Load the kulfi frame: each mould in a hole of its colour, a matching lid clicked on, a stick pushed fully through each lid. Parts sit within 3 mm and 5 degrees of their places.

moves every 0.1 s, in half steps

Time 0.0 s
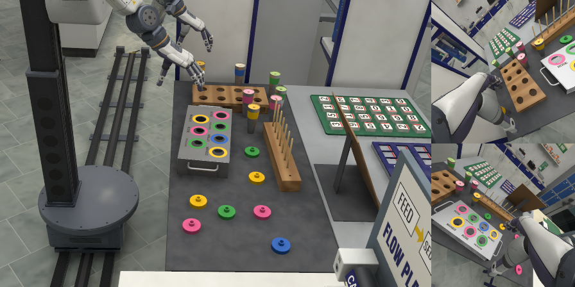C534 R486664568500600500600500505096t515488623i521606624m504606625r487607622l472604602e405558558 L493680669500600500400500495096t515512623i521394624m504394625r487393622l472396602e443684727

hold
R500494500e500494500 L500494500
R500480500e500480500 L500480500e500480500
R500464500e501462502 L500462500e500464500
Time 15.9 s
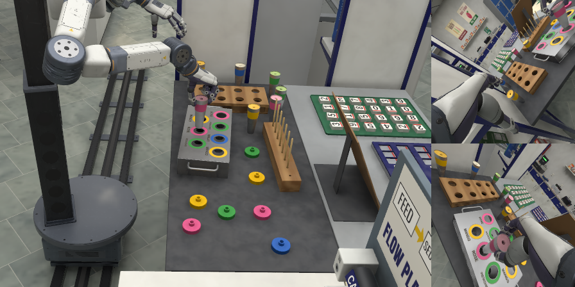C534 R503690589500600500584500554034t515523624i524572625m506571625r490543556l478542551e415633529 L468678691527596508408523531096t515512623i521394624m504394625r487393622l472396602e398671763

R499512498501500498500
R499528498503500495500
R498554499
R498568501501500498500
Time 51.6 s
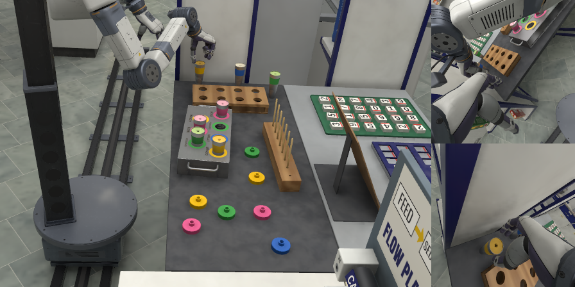C534 R500702696500600500573500568056t515512625i524582625m506582625r490540566l478539559e454678606 L449692689491599509405488529096t515512623i521394624m504394625r487393622l472396602e394675759

L441560547502498533500
L456546534501498525500
L473528521501500516500
L486514508
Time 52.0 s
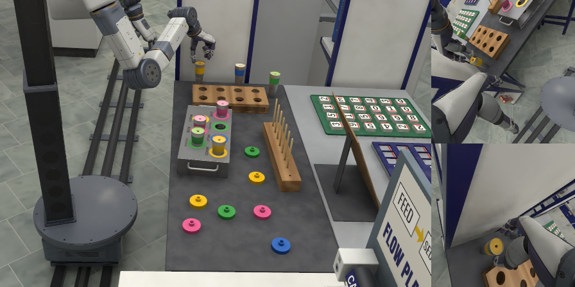C534 R500702696500600500573500568056t515512625i524582625m506582625r490540566l478539559e454678606 L439702696473596509408472528096t515512623i521394624m504394625r487393622l472396602e386671765

hold
hold
hold
R500516500
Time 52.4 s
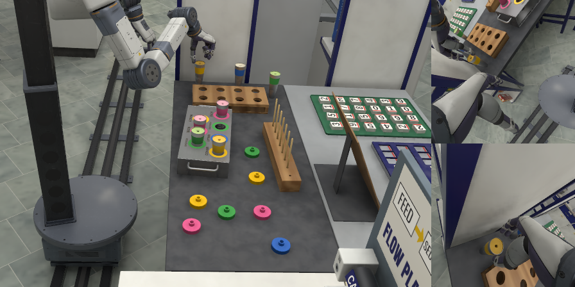C534 R500702696500600500573500568056t515512625i524582625m506582625r490540566l478539559e454678606 L439703697472596510409471528096t515512623i521394624m504394625r487393622l472396602e385671766

R500530500
R500540500
R500538500
R498526501
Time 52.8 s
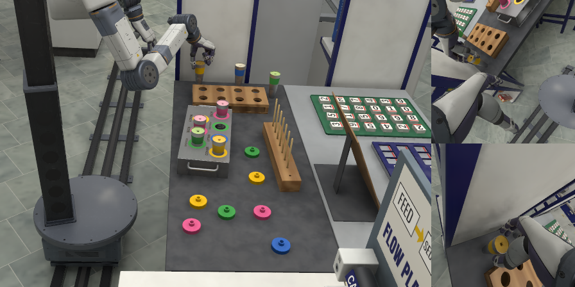C534 R500709696500600500573500568056t515512625i524582625m506582625r490540566l478539559e452679605 L439702697472596510409471528096t515512623i521394624m504394625r487393622l472396602e385671766

hold
hold
R500500500t500506500i500494500m500494500
Rt500512500i500488500m500488500
Ri500488500m500488500
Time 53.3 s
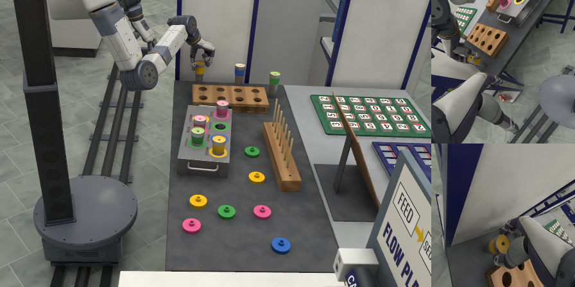C534 R500710696500600500573500568046t515516625i524577625m506577625r490540566l478539559e451680605 L439702697472596510409471528096t515512623i521394624m504394625r487393622l472396602e385671766

Rt500503500i500498500m500498500
Rt501512497i499495499m500495498r500501498l501501499
Rt502523494i498491498m500491497r500500497l501501497
R500498500t503528492i498486497m500487496
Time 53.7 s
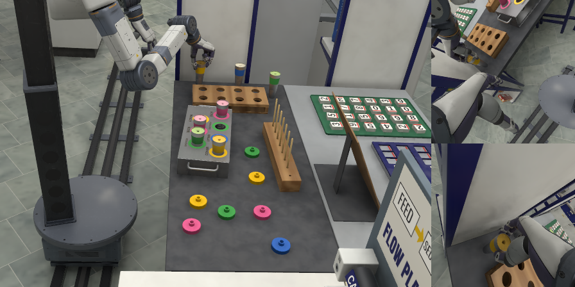C534 R500710696500600500573500568035t515523624i524573625m506573625r490541564l479539558e451680605 L439702697472596510409471528096t515512623i521394624m504394625r487393622l472396602e385671766

R500482500t502525493m500487496r500500497
R500462500t502526492i499484496m500485495r500500497l500500498
R500436500l500500498
R501416496r500500497l500501498
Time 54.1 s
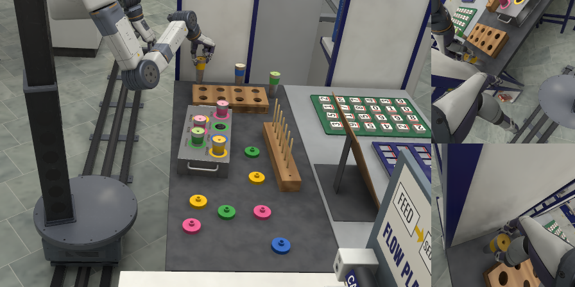C534 R500703696500600500573500568034t515523624i524571625m506572625r491540561l479540555e453679606 L439702697472596510409471528096t515512623i521394624m504394625r487393622l472396602e385671766

R503418470498498501500t502527492l501501498
R505432440498496501500i498486497r500501497l500501498
R505458408498494501500
R506474389500494500500t502525493i498487497m499487496l500500498
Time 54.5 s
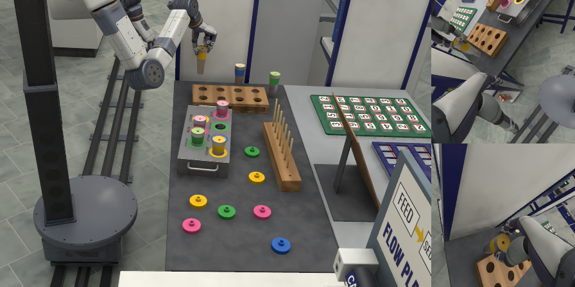C534 R501690686500600500572500570034t515523624i524571625m507572625r491541558l479541553e457676599 L439703697472596510409471528096t515512623i521394624m504394625r487393622l472396602e385671766

R506486381500492500500t502523493i498488497m499488496r499501498l500501498
R505486379500492500500t502522494i498489497m499489497
R506488381500494500500t502521495r499501499
R506486381501494502500r500502499
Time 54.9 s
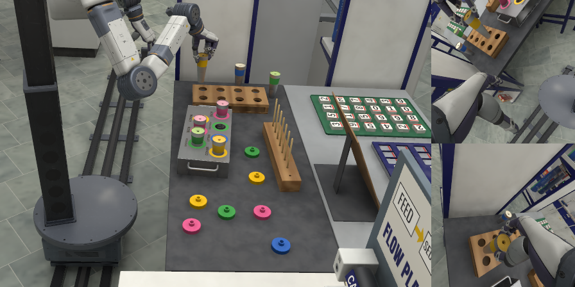C534 R502687662501600500568500573034t515522624i524571625m506572625r490542556l478542551e453672576 L439702697472596510409471528096t515512623i521394624m504394625r487393622l472396602e385671766

R506486381501494502500
R506486381498494501500
R505488379498494501500
R506488381500492500500
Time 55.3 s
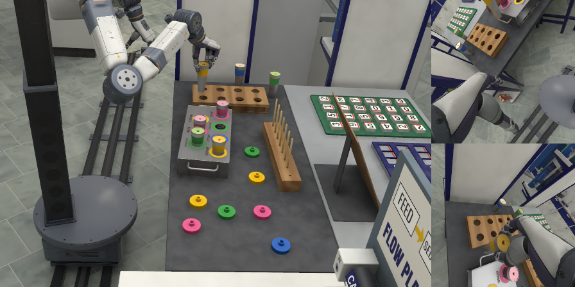C534 R503684639500600500565500576034t515522625i524571625m506571625r490543555l478542551e445661554 L439702697472596510409471528096t515512623i521394624m504394625r487393622l472396602e385671766

R506488381500492500500
R506490383500494500500
R505502394500494500500
R505518408
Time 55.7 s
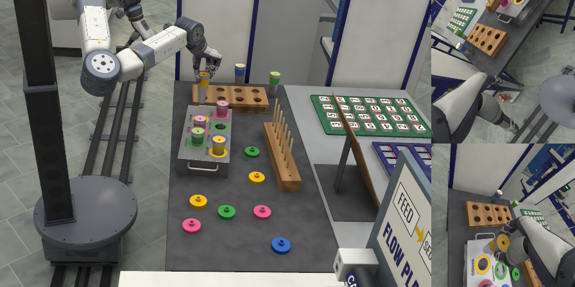C534 R504683616500600500561500579034t515522625i524571625m506571625r490543555l478542551e434643536 L439702697472596510409471528096t515512623i521394624m504394625r487393622l472396602e385671766

R503532443498498501500
R503538474
R501526496
hold
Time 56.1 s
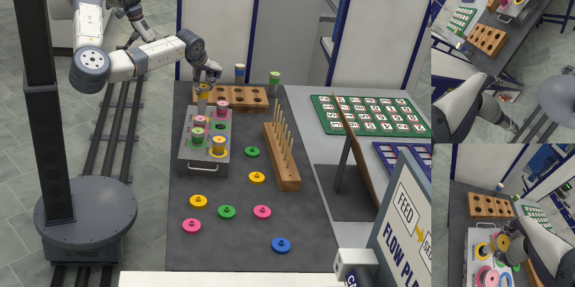C534 R504689608500600500560500580034t515522625i524571625m506571625r490543555l478542551e430641534 L439702697472596510409471528096t515512623i521394624m504394625r487393622l472396602e385671766

hold
hold
hold
hold
hold
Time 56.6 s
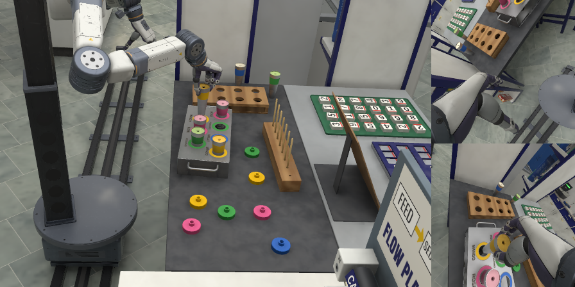C534 R504689608500600499560500580034t515522625i524571625m506571625r490543555l478542551e430641534 L439702697472596510409471528096t515512623i521394624m504394625r487393622l472396602e385671766

R499512496501500498500
R496528495503500497500
R494554495
R498570499e480536517
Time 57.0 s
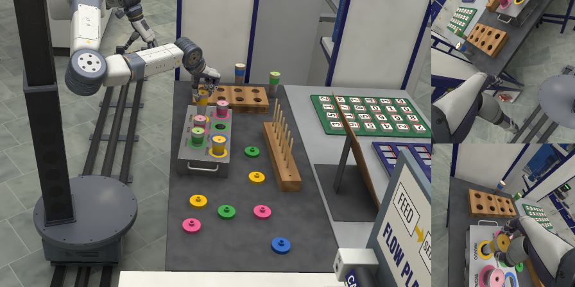C534 R504697607501600501560499580034t515522625i524571625m506571625r490543555l478542551e427643535 L439702697472596510409471528096t515512623i521394624m504394625r487393622l472396602e385671766

R500570500
R500556500
R500540500
R498530501t501517496i499493499m500493498
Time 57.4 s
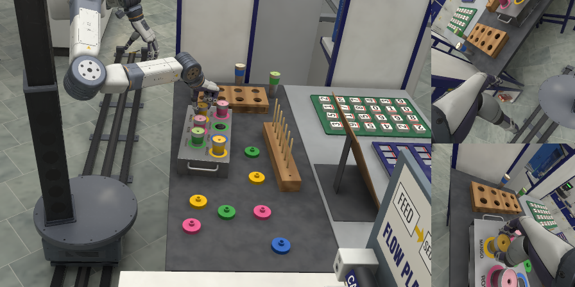C534 R504707607501600501560499580034t515522625i524571625m506571625r490543555l478542551e425649538 L439702697472596510409471528096t515512623i521394624m504394625r487393622l472396602e385671766

Rt500506499i500497499m500497499
R500504500t500499500i500501500m500501500
Rt500497500i500503500m500503500
Rt500495500i500505500m500505500
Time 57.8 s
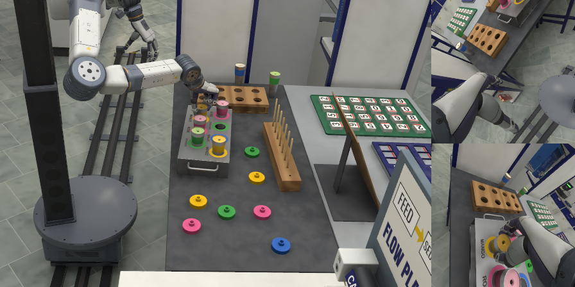C534 R504709607501600501560498580039t514519625i524573625m506573625r490543555l478542551e425650539 L439702697472596510409471528096t515512623i521394624m504394625r487393622l472396602e385671766

Rt500490500i500511500m500511500r500498504l500498504
Rt501492500i500507500m500507500l500499503
R500500500t501496500m501504500r500498507l501498506
Rl500499503
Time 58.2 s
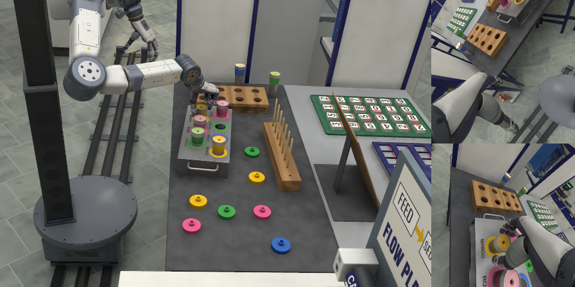C534 R504709607501600501560498580055t515511625i524581625m506581625r490541561l478540555e425650539 L439702697472596510409471528096t515512623i521394624m504394625r487393622l472396602e385671766

Rl500500503
Rr500500502l500500502
Rr500500502
Rr500500502
Rr500500502l501500501
hold
Rl500500501
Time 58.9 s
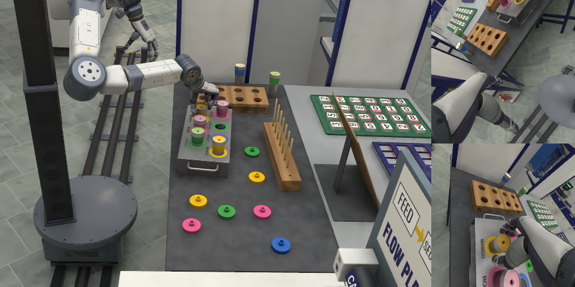C534 R504709607501600501560498580054t515512625i524581625m507581625r490541566l479540559e425650539 L439702697472596510409471528096t515512623i521394624m504394625r487393622l472396602e385671766

R500492500
R500476500
R501452502
R503430510
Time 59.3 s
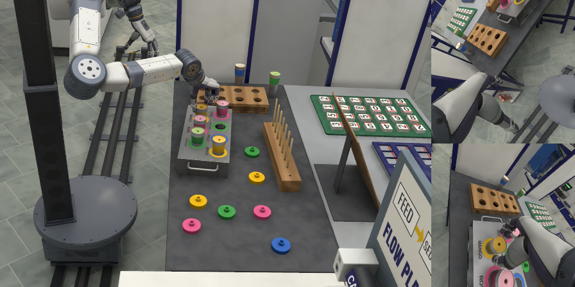C534 R504702608502600501561498580054t515512625i524581625m507581625r490541566l478540559e425648537 L439702697472596510409471528096t515512623i521394624m504394625r487393622l472396602e385671766

R514432531t500499500i500501500m500501500
R528454563
R538482589
R544498604
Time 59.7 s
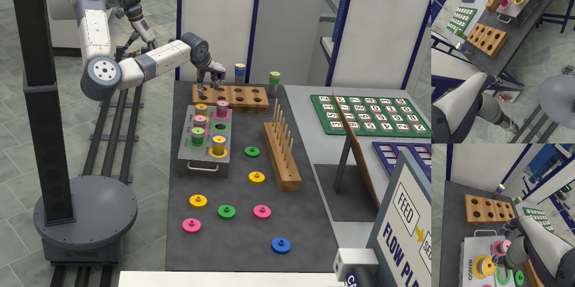C534 R509694621501600501561499580056t515511625i524582625m507582625r490541566l478540559e435651541 L439702697472596510409471528096t515512623i521394624m504394625r487393622l472396602e385671766

R547504611e572574593
R545506612e568568600
R543506612e565556604
R544506610500498500500e563542602
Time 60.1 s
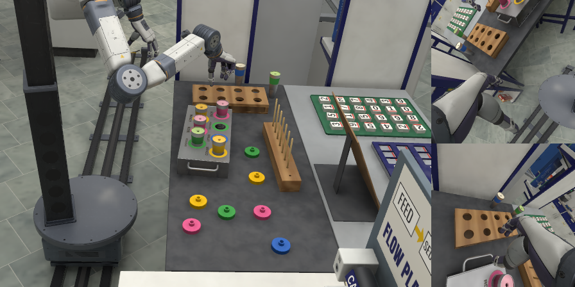C534 R518696643501600501560499580056t515511625i524582625m507582625r490541566l478540559e449664560 L439702697472596510409471528096t515512623i521394624m504394625r487393622l472396602e385671766

R544506610
R544508610
R544508610
R544506610500500500500
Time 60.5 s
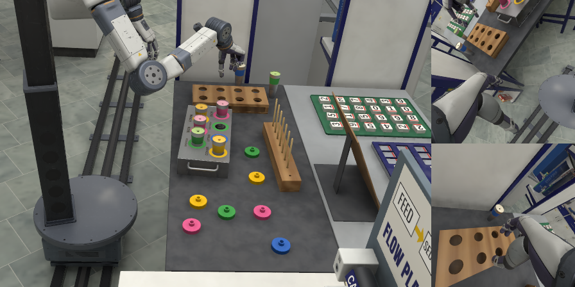C534 R527697664500600500560499580056t515511625i524582625m507582625r490541566l478540559e461669581 L439702697472596510409471528096t515512623i521394624m504394625r487393622l472396602e385671766

R544506610
R543506608
R543506608
R542506604
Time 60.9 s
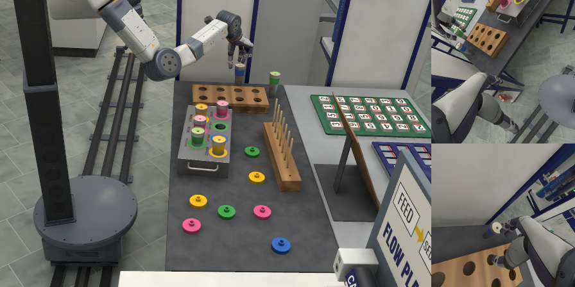C534 R536698686500600500560500580056t515511625i524582625m507582625r490541566l478540559e470667602 L439702697472596510409471528096t515512623i521394624m504394625r487393622l472396602e385671766

R536504589500500500500
R526504565
R517502537
R506502513
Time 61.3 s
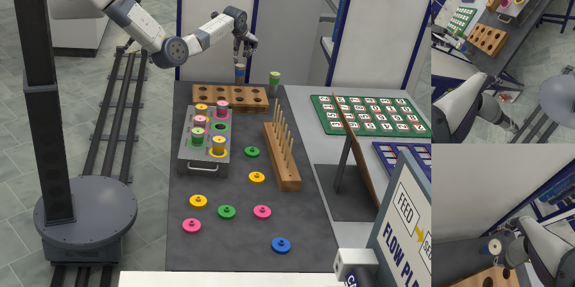C534 R541699698499600500560501580056t515511625i524582625m507582625r490541566l478540559e475663616 L439703697472596510409471528096t515512623i521394624m504394625r487393622l472396602e385671766

R502500501
hold
hold
hold
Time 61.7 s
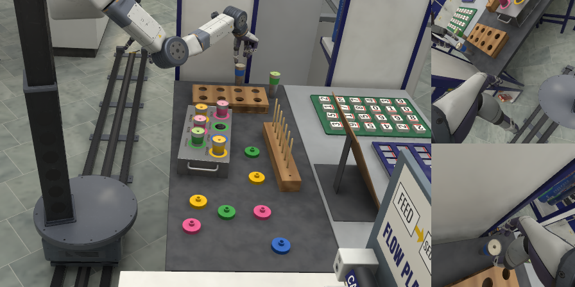C534 R541699698500600500560500580056t515511625i524582625m507582625r490541566l478540559e475663616 L439702697472596510409471528096t515512623i521394624m504394625r487393622l472396602e385671766

hold
hold
R499512498
R499524498500502500500
R500538500
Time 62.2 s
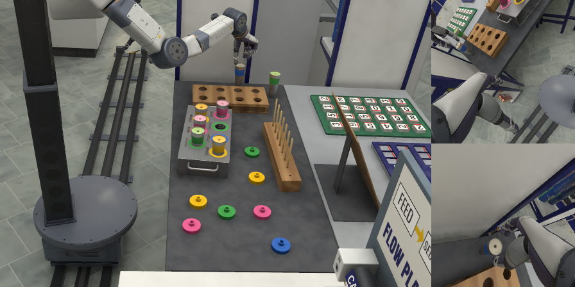C534 R541701698500600500560500580056t515511625i524582625m507582625r490541566l478540559e474663616 L439702697472596510409471528096t515512623i521394624m504394625r487393622l472396602e385671766

R501544502
R498540501
R498532501
R500518500
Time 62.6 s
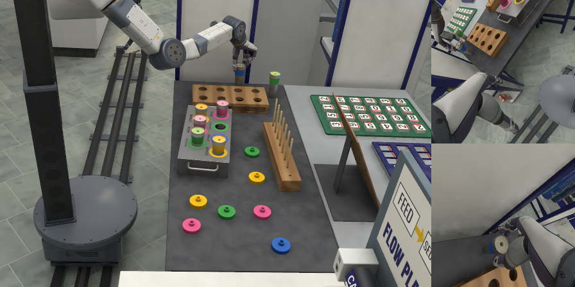C534 R541709698500600500560500580056t515511625i524582625m507582625r490541566l478540559e473665617 L439702697472596510409471528096t515512623i521394624m504394625r487393622l472396602e385671766

R500508500
hold
Rt500506500i500494500m500494500
Rt500512500i500488500m500488500
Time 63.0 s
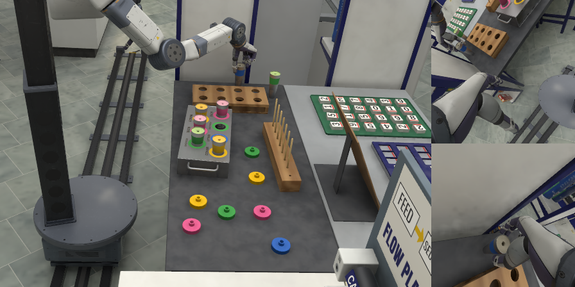C534 R541710698500600500560500580051t515513625i524579625m507579625r490541566l478540559e473665617 L439702697472596510409471528096t515512623i521394624m504394625r487393622l472396602e385671766

Rt500512500i500488500m500488500
Rt500503500i500499500m500499500
Rt501512497i499496499m500496498r500500498l501500499
Rt502523494i499491498m499491496r500500497l501500497
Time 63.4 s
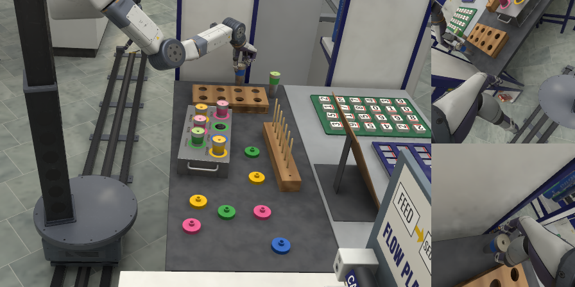C534 R541710698500600500560500580036t516522624i524573625m507573625r490541565l479540559e473665617 L439702697472596510409471528096t515512623i521394624m504394625r487393622l472396602e385671766

R500498500t502527492i498487497m499486496
R500484500t501524493i498487497r500500497
R500464500t501526492i498485496m500485495r500500497l501500498
R502436499i499485497m500485495l501501498
